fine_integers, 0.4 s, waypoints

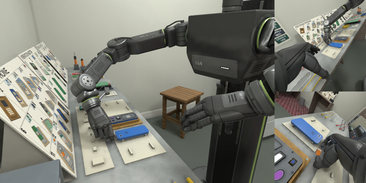R 524 -83 -6, -16 3 -99, 1 100 3, 20, tips 14 17 90, 14 62 92, 5 36 62, -8 34 55, -18 33 50. L 388 200 136, -9 -41 -91, -76 62 -21, 81, tips 13 10 103, 18 -89 104, 3 -90 105, -11 -90 102, -24 -88 86. Base. Camera 704 434 353, -47 -81 -34, -86 51 -3
52353,-8312,-614,-74,-29789,-426,1957,1363,1697,9023,1362,6178,9165,522,3650,6222,-845,3366,5533,-1805,3310,5013,38845,20029,13571,11639,-25887,5066,8060,1261,1035,10330,1772,-8904,10425,334,-8954,10525,-1053,-9011,10210,-2364,-8788,8574,0,0,0

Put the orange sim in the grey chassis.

52317,-8313,-876,-71,-29787,-429,1187,1467,2215,9088,1462,5678,9164,523,3651,6233,-852,3410,5526,-1815,3335,4948,38863,20023,13557,11641,-25889,5055,8060,1261,1035,10330,1774,-8904,10425,334,-8954,10525,-1054,-9011,10210,-2365,-8788,8574,4,-10,-2
